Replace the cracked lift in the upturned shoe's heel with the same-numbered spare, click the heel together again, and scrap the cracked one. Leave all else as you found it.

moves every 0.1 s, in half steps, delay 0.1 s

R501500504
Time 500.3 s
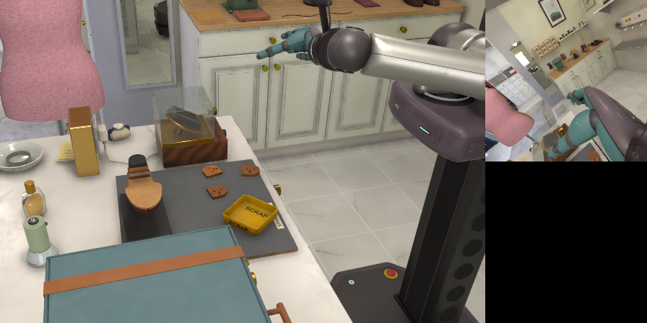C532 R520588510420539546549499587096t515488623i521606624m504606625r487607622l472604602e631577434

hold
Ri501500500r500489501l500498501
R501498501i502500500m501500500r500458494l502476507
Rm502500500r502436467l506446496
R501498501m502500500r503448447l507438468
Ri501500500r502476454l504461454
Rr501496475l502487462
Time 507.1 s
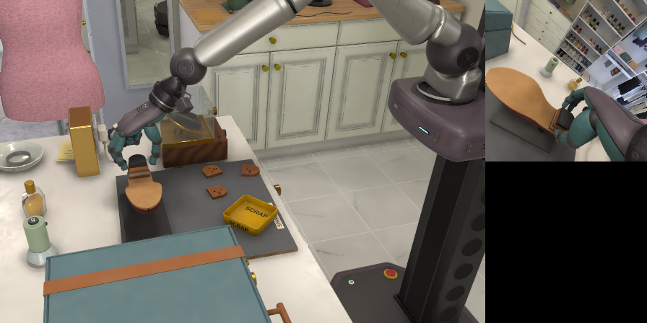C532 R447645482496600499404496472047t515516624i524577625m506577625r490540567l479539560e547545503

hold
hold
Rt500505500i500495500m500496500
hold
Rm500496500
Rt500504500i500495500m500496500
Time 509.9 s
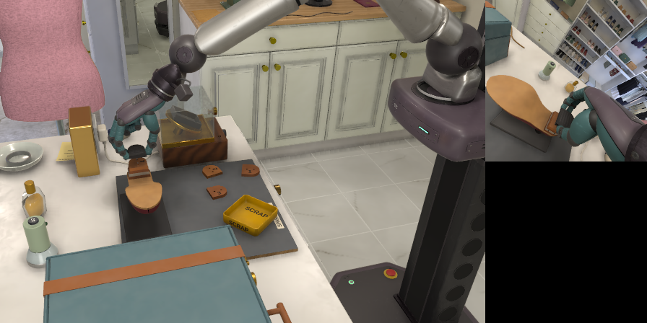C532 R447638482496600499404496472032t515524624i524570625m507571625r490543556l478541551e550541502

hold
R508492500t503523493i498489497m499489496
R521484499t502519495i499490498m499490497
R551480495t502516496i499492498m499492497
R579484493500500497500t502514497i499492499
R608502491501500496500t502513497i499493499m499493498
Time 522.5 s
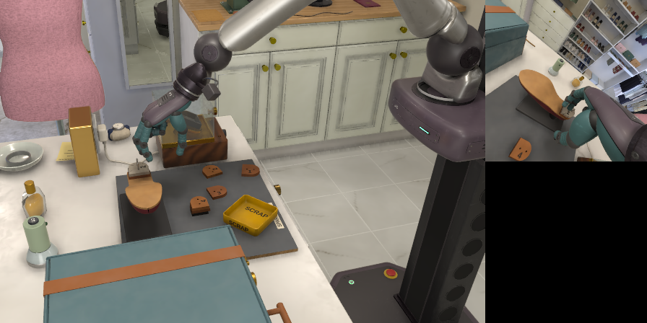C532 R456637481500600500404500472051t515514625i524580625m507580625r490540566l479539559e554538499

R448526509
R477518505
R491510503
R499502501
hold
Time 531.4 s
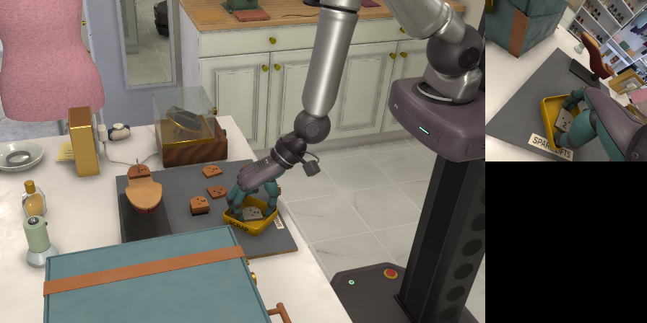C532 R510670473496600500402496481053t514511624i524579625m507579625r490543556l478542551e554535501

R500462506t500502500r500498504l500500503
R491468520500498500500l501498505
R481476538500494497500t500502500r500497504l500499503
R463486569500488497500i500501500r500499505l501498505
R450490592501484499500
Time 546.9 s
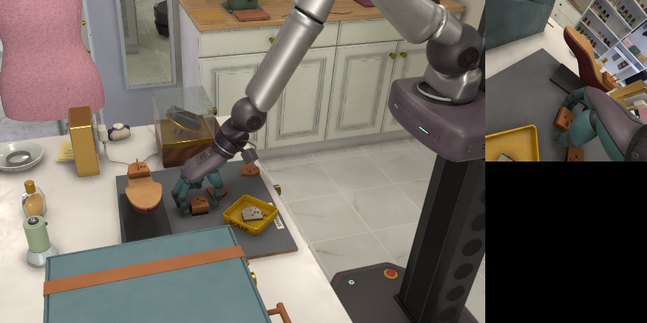C532 R480671479500600500404500472052t515513625i524580626m506580625r490540566l479539559e549543502

Ri500495500m500495500
Rt500505500i500494500m500495500
Ri500494500m500495500
Rt500504500i500493500m500495500
Rt500500499i500498500m500499500
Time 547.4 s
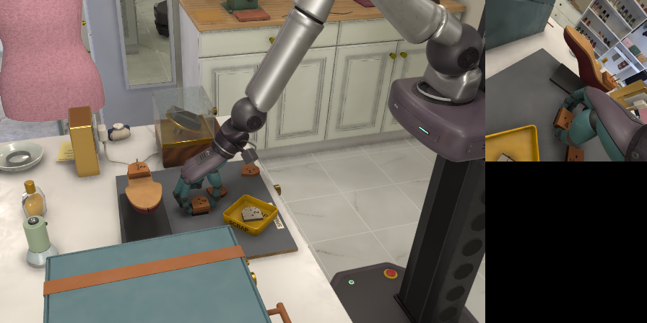C532 R480671479500600500404500472039t515519625i524573626m506573626r490540566l479539559e549543502

Rt500506499i500497499m500499499
Rt501511498i500496499m500497499r500500497l500500498
Rt501512498i499495498
Ri499494499m500495499r500500497l501500497
Rr500500497l501501497
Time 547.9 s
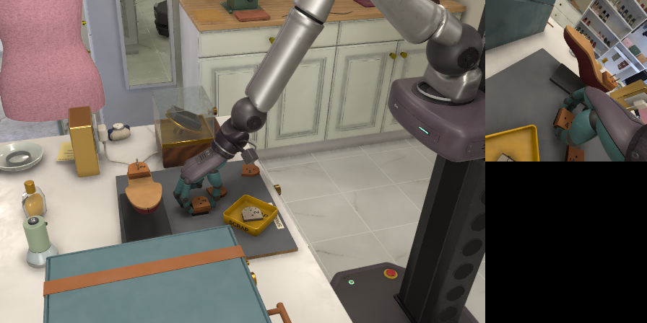C532 R480671479500600500404500472037t515520624i524572625m506573625r490540563l479539558e549543502

Rr500500497
Rr500500497l500500498
Rr500500497l500500498
hold
Rr499501498l500501498
R501492501
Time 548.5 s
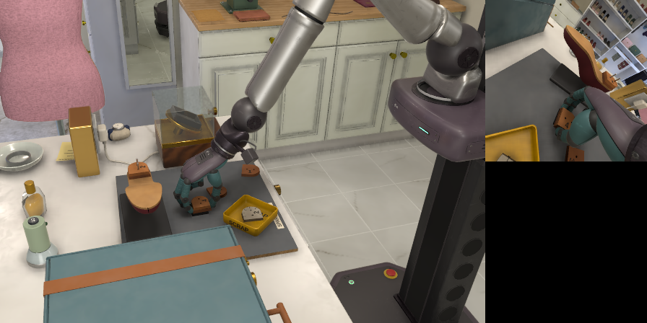C532 R480671479500600500404500472037t515520624i524572626m506572625r491540558l479540553e549543502

R501482501
R499458501r500501499l500501498
R496432501
R486404503
R474384505r500501499
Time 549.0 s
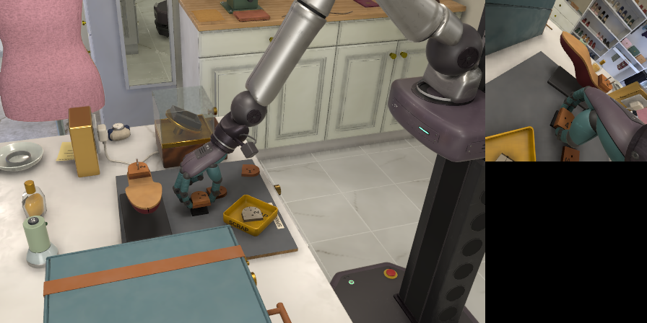C532 R479661479500600500404500472037t515520624i524572626m506572625r490541557l478542551e553537504

R453378506501500501500
R431384509
R408406511503500503500r500501499
R387430515
R382462513503502503500
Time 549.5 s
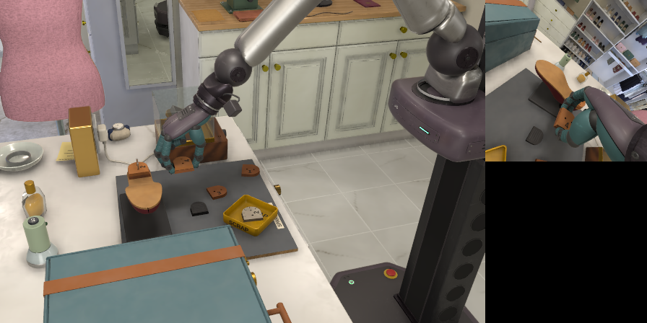C532 R467641480499600501404499472037t515520624i524572626m506572625r490542556l478542551e556532509

R388490514501502504500
R412512510
R443522507501500504500
R472520505
R491512503
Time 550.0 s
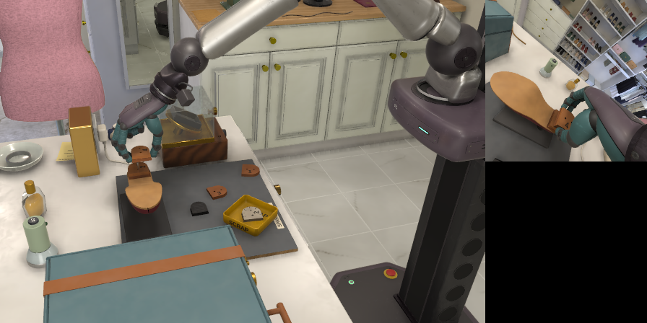C532 R447641482497600503404498472037t515520624i524572626m506572625r490543556l478542551e547543510

R499504501
hold
hold
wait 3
R503500500500498497500
R504500499497496494500
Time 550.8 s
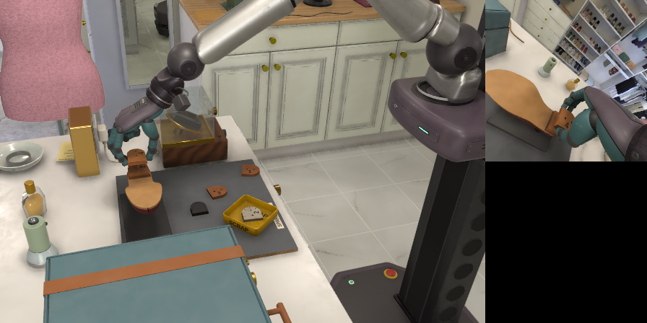C532 R446642482496600503404497472037t515520624i524572626m506572625r490543556l478542551e547544510

R504500499
hold
R503502500
R503508500
R503516500
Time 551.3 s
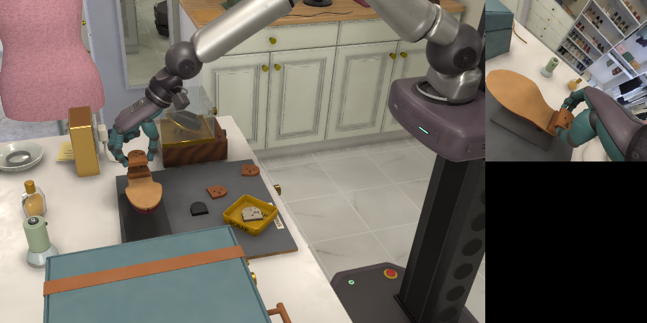C532 R446642482499600502404500471037t515520624i524572626m506572625r490543556l478542551e546545511

R501522501
R501522501
R501520501
hold
hold
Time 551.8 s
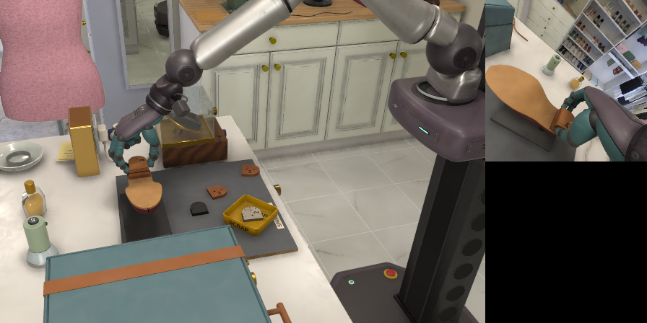C532 R446647482499600502404500471037t515520624i524572626m506572625r490543556l478542551e544547511

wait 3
Rt501505499i500497499m500497499
Rt500501500i500499500m500499500
Rt500498500i500502500m500502500
Rt500496500i500504500m500505500
Rt500497500i500504500m500504500
hold
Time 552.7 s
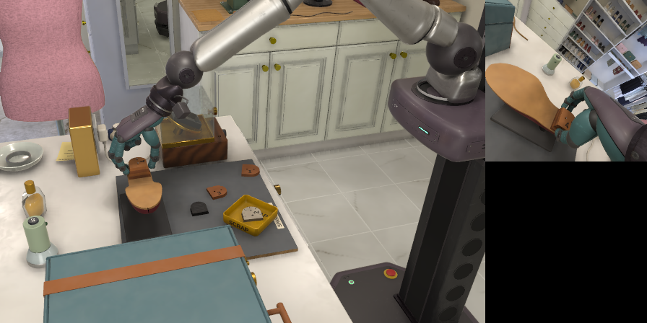C532 R446647482499600502404500471044t515517624i524575626m507576625r490543556l478542551e544547511

Rt500501500i500502500m500501500r500500503l500499503
Rt500501500r500499504
Rr500498507l501498506
Rr500499504l500499503
Rr500500504
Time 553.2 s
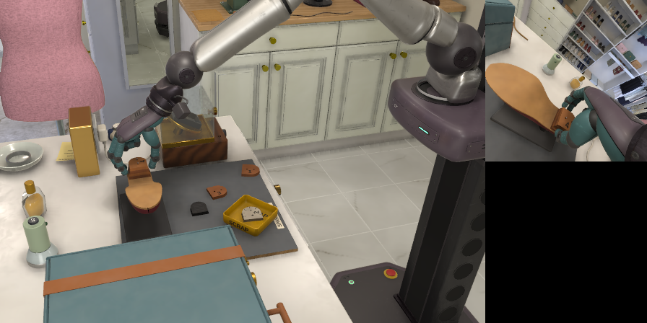C532 R446647482499600502404500471045t515517624i524577626m507577625r490541562l479540556e544547511

Rr500500502l500500502
R501492501
R501482501r500500502
R503468500l500500502
R504458501r500500502
R518452499r500499501
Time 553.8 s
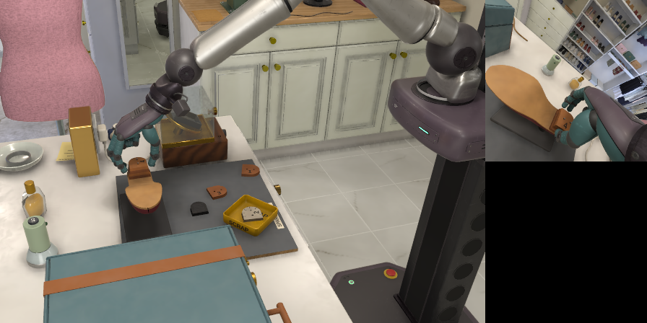C532 R447643482499600502404499471045t515517624i524577626m507577625r490541565l478539559e546545511

R542452498l501500501
R576462496499500499500
R608482493499502499500
R622514491
R622548491499502499500
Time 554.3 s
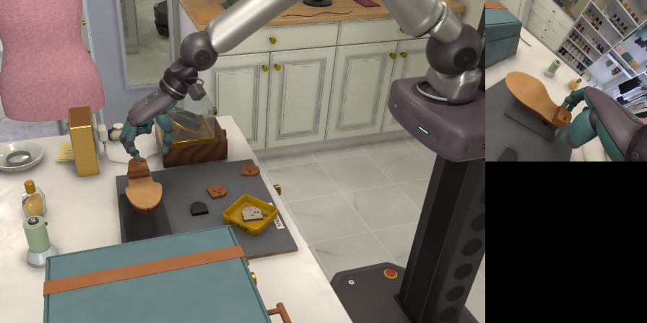C532 R459637481499600501404499471045t515517624i524577626m507577625r490540566l479539560e556532510

R605582491
R584608494499500499500
R558618497499500499500
R538618499
R520598500
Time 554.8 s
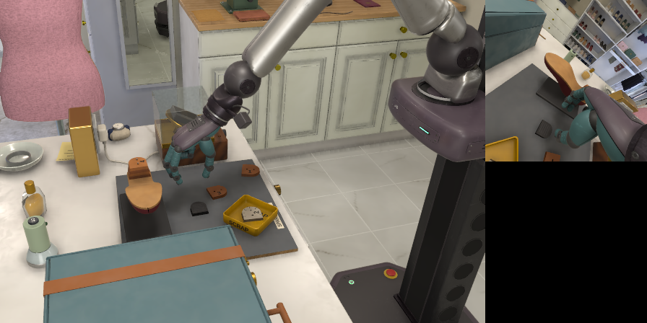C532 R478658479500600500404500472045t515517624i524577626m507577625r490540566l479539560e554535505

R511572500
R504542501
hold
hold
R501500501
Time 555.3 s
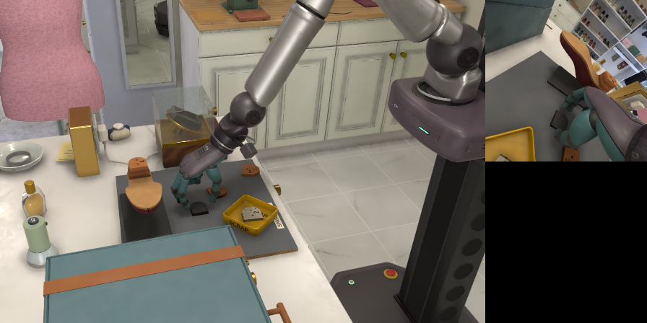C532 R480668479500600500404500472045t515517624i524577626m507577625r490540566l479539560e550541503

hold
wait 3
R501510501
R500520500
R500526500
R500522500
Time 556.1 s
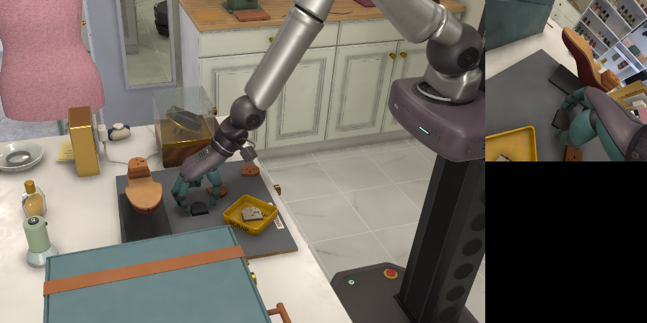C532 R480672479500600500404500472045t515517624i524577626m507577625r490540566l479539560e548543503

R501514501
hold
hold
Rt500505500i500495500m500495500
hold
Ri500494500m500495500
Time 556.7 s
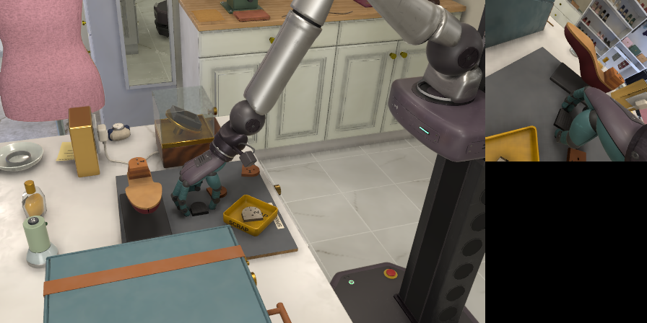C532 R479672479500600500404500472043t515517624i524576626m507575625r490540566l479539560e548544502

Rt500505500i500494500m500495500
Rt500505500i500494500m500495500
Rt500505500i500493500m500495500
Rt500502500i500492499m500499500
Rt500501500i500492500
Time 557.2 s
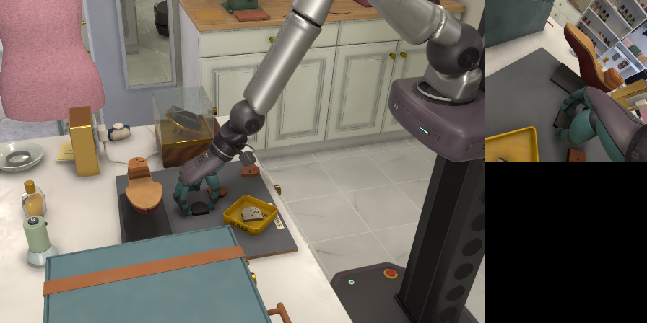C532 R479672479500600500404500472035t515520625i524570626m507568626r490540566l479539560e548544502

Rt500503499i499497499m500498499
Rt501507499i499497499m500496499r500500498l500500499
Rt501508499r500500497l500500497
Rt501507499m500498499
Rr500500497
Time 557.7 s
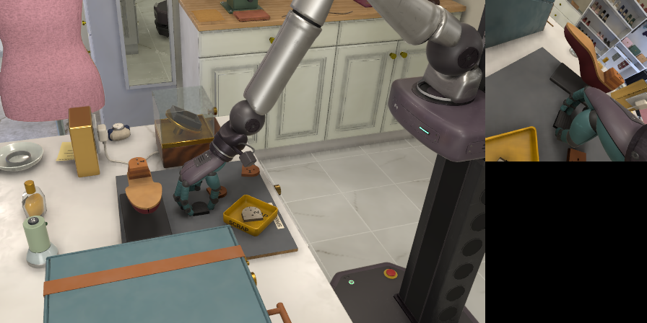C532 R479672479500600500404500472033t515520625i524568626m507568625r490540564l479539558e548544502

Rl500501498
hold
Rr499501499
hold
R503496503
R503484503
R500460503
R497426503
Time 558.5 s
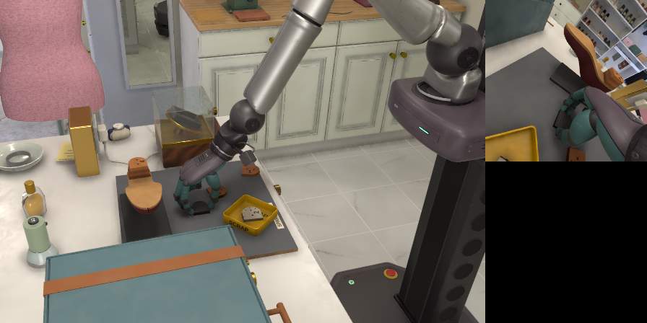C532 R479670479500600500404500472033t515520624i524568626m507568625r490541561l478541555e549543503

R489398503
R476378504
R457372505
R438374507
R414392511
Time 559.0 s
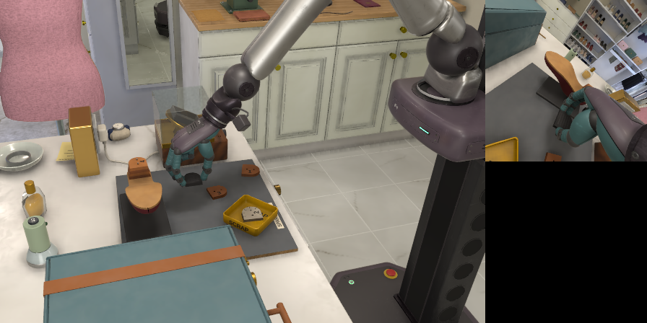C532 R471645479500600500404500472033t515520624i524568626m507568625r490541561l478541555e557531508

R392418512
R382452513500498500500
R384484512
R406510512
R439522509
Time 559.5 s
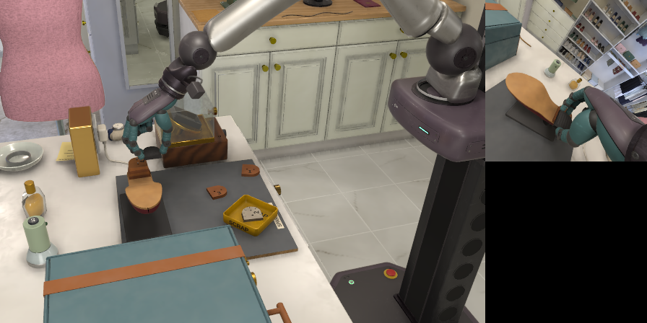C532 R448638482501600500404501471033t515520624i524568626m507568625r490541561l478541555e549540513

R470522504499500501500
R490512501
hold
hold
hold
hold
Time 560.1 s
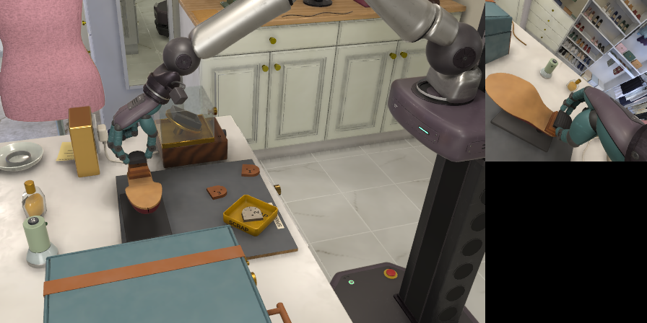C532 R446640482500600500404500471033t515520624i524568626m507568625r490541561l478541555e546544513

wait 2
R503504500
R503508500
R503514500
R501512501
R501508501
hold
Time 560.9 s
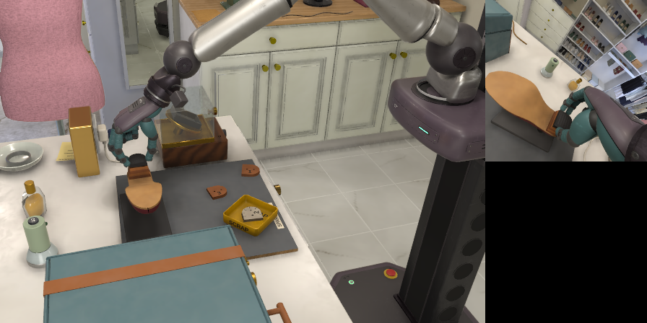C532 R446642482500600500404500471033t515520624i524568626m507568625r490541561l478541555e545546513

hold
R503502500t501503500i500498500m500499500
Rt500499500i500499500m500499500
Rt500498500i500502500m500502500
Rt500496500i500504500m500504500
hold
Rt500499500i500504500m500504500
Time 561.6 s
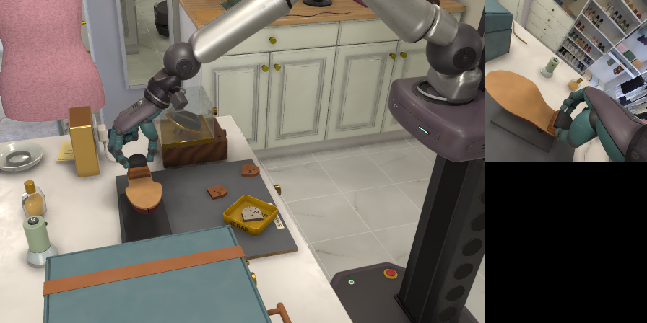C532 R446643482500600500404500471039t515517625i524571626m507571625r490541561l478541555e545546513

Rt500502500i500503500r500500502l500500502
hold
R501498501t500502500
R501500504r500500502l500500501
R503500506t500501500r500500502
R504500507r500500502l500499501
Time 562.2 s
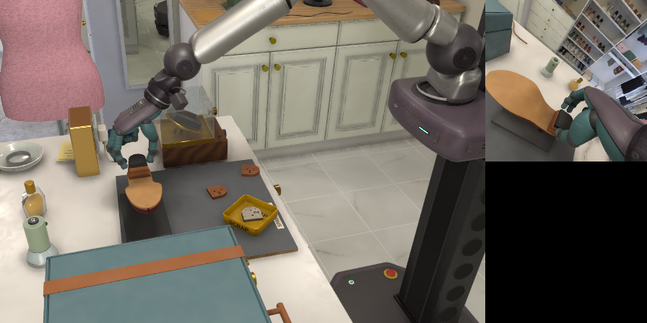C532 R446643482500600500404500471041t515519625i524574626m507574625r490540564l478541558e545546513

R504500507r500500502
R504500507
Rl501500501
Rl501500501
R503500503
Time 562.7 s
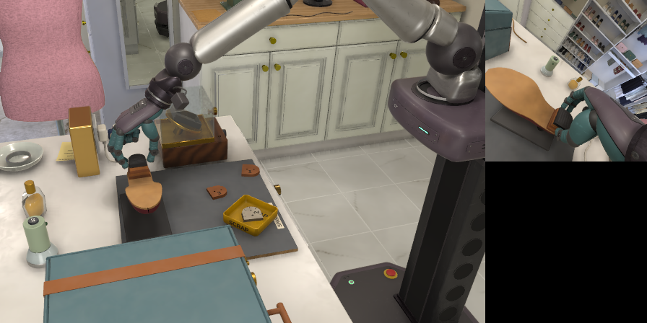C532 R446643483500600500404500471040t515519625i524574626m507574625r490540566l478540559e545546514

Rl500499501
hold
R501498501
Rt500506500i500492499m500496500
hold
Rm500496501
Rt501505499i499496499m499498499
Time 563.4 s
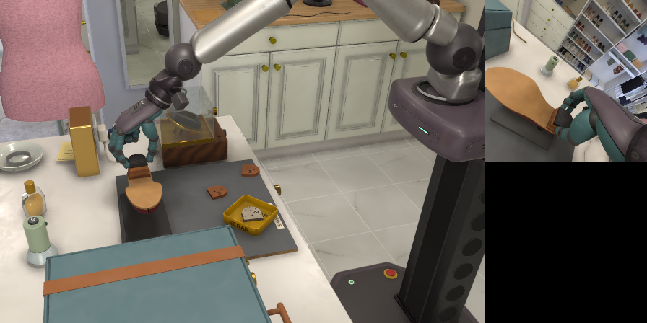C532 R446644483500600500404500471035t515522625i525571626m507571626r490540566l478539560e545546514

Rt502517496i498491498m499493498r500500497l501501498
Rt503528491i498486496m499488495
Rt503530490i498484495m500487495r500500497l501501497
Rt503530490i498482495m500486495r500500497l501500497
Rr500500497
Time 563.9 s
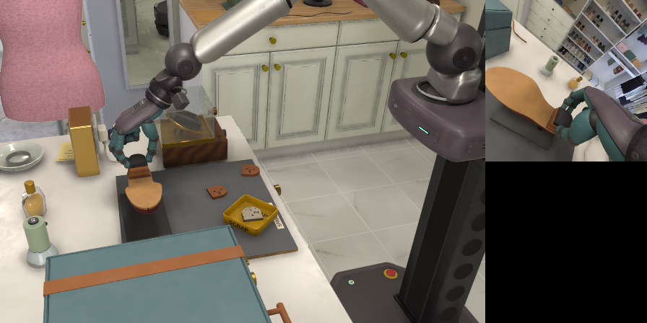C532 R446644483500600500404500471031t515524624i524570625m507570625r490540563l479540557e545546514

Rr500500497l500500498
Rr500500497l500500498
R503502500500502500500
R503504500r500501497l500501498
R503506500500504500500
R501508501
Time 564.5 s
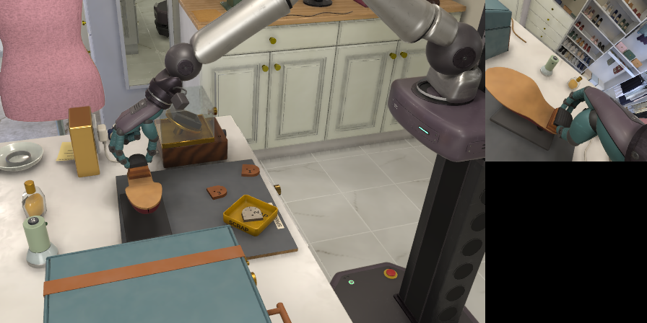C532 R446644483500600500404500472031t514524624i525570625m507570625r490541558l478540553e545546513

R501514501r500501498l500501498
R501518501
R504522501
R504526501i497484496r499502499
R504530501
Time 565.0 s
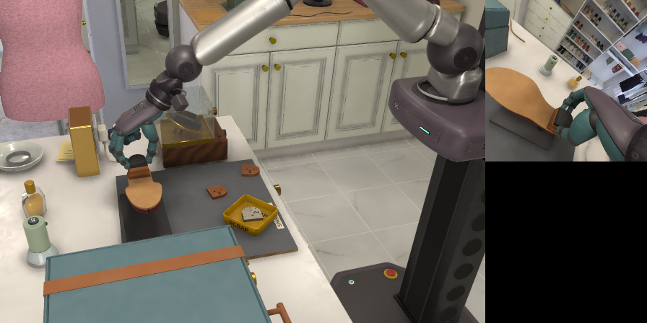C532 R446644483499600500404499473031t514523624i524569625m507570624r490542556l478542551e545546513

R504534501
hold
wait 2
R504526501
R506520503
R504512501
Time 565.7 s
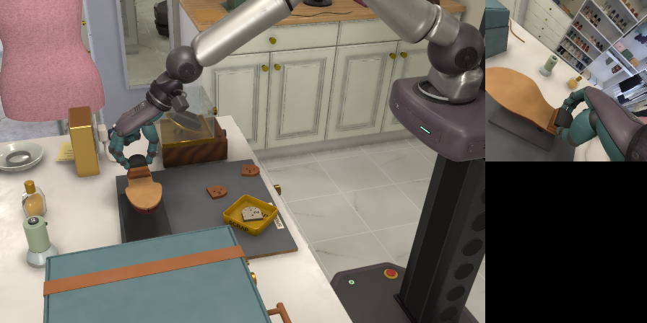C532 R446644483499600499404499473032t514523624i523569625m507569624r489543556l478542551e545547512

R506506503
R503500503
R503496503
R503494503
hold
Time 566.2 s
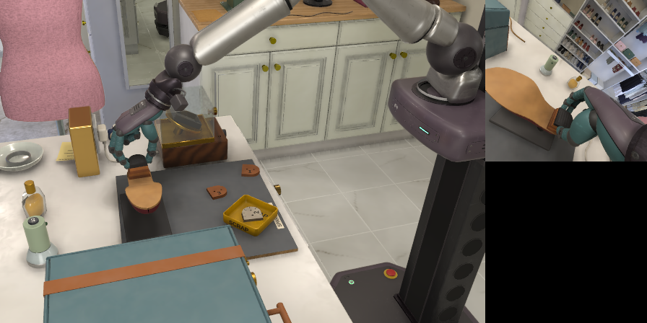C532 R446644483500600500404500473032t514523624i523569626m507570624r489543556l478542551e545546513

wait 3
R503496503
hold
hold
Rt502515497i499491498m499493498
Rt500499500i500499500m500499500
Rt500498500i500502500m500502500
Rt500496500i500504500m500504500
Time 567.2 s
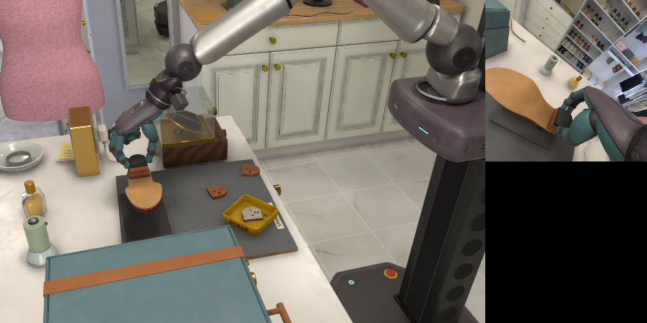C532 R446644483500600500404500473035t514522624i524571626m507572625r489543556l478542551e545545513

Rt500490499i500510499m500510499r500499502l500499501
Rt501488500i500512499m500513500r501496504l501497503
R503490500t501491500i500509500m500508500r500499505l500499504
R503478500t501496500i500503500r500499503l501499503
R513456502r500500506l501500502
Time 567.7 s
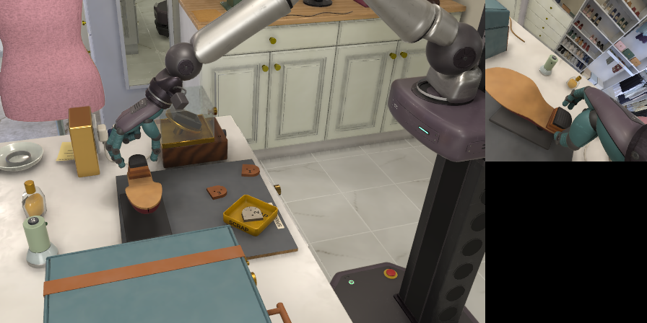C532 R446643483500600500404500473058t515511624i524584625m507584625r490541560l478540554e546545513

R524440505l500501503
R546430511r500499505l500500503
R565432515r500500502
R565446515t500501500
R551460512l501500501
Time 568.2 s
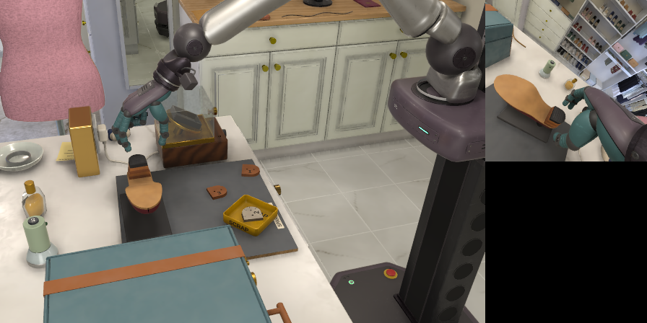C532 R455630485500600500404499473058t515510624i524583625m507583625r490540566l478539558e555532515

hold
R511490503
Rl500499501
hold
hold
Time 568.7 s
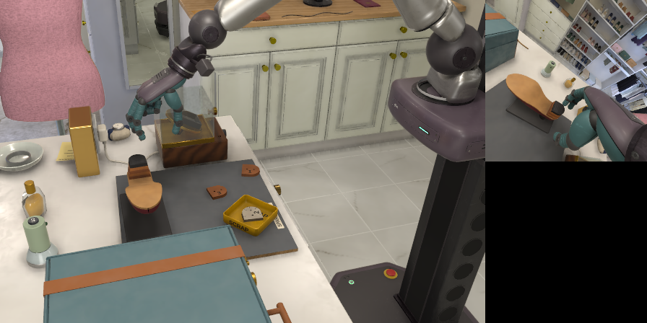C532 R459627486500600500404500473057t515511624i524583625m507583625r490540566l479539559e558529515

hold
hold
R503500500
hold
hold
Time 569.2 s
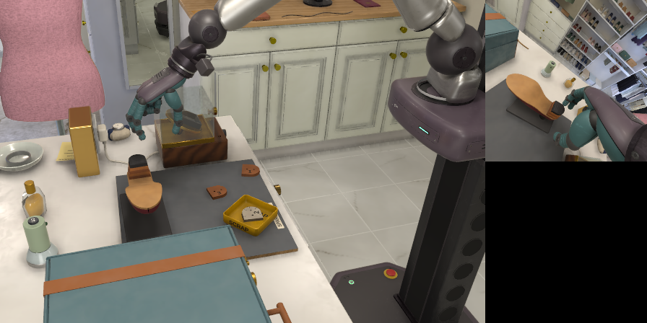C532 R459627486500600500404500473057t515511624i524583625m507583625r490540566l478539560e558529515

hold
hold
hold
hold
hold
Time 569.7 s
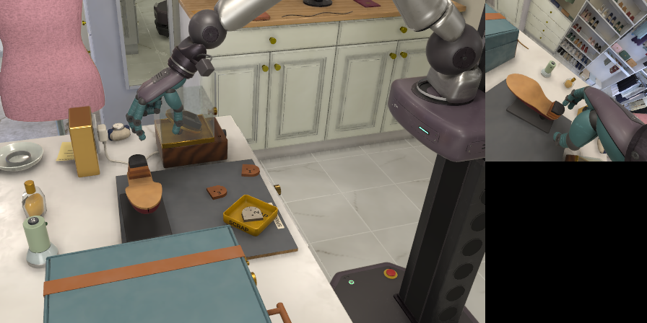C532 R459627486500600500404500473057t515511624i524583625m507583625r490540566l478539560e558529515

done
